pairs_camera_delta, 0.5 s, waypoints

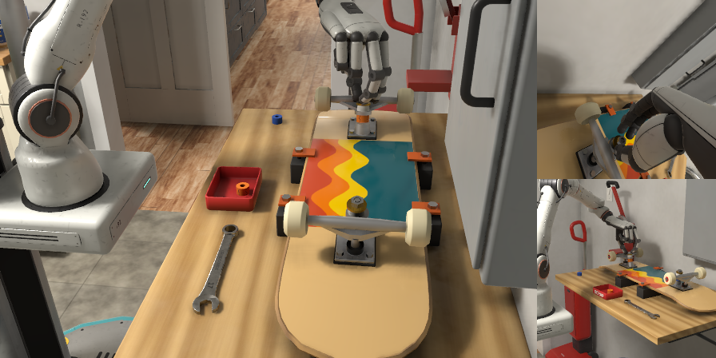R 191 -173 1148, 4 96 27, 43 22 -88, 20, tips 21 46 177, 33 87 178, 9 87 178, -14 57 94, -31 55 84. Base. Camera 573, -4 -87 -50

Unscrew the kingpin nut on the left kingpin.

position x=+0 y=+2 z=+2 rotation rx=-0.3 ry=+13.7 rz=+5.5 grip=-1 thumb thumb_x=+0 thumb_y=+0 thumb_z=-1 ring ring_x=+0 ring_y=+0 ring_z=-1 little little_x=+1 little_y=+0 little_z=+0 | base forward=+0 left=+0 turn_left=+0.0
